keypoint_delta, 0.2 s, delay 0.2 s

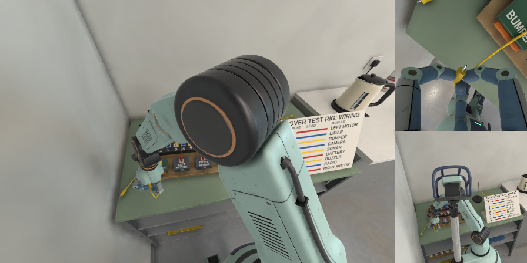R -188 608 257, -14 98 -12, 92 17 35, 12, tips 0 -17 131, 10 6 131, -12 7 132. Base. Camera 1554, 0 73 68, 100 0 0

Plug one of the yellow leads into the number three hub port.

R539519501494499505473495475t500506496i499495498m502494497 B500500500
